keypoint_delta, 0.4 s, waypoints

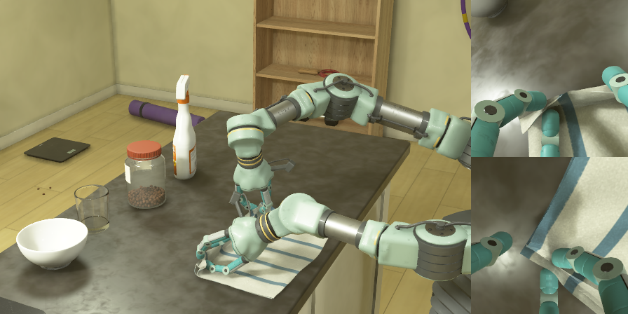R 57 810 1604, 15 94 31, -44 34 -83, 32, tips 0 -48 147, 11 5 146, -11 6 146. L -63 805 1352, -79 56 23, 28 0 96, 43, tips 0 64 148, 11 -6 146, -11 -5 146. Camera 833, 0 39 92, 100 0 0

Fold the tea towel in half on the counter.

R491494505516487529485511471t500508500i525516501m475515501 L492492505508501529491501470t500476499i524485501m465478498
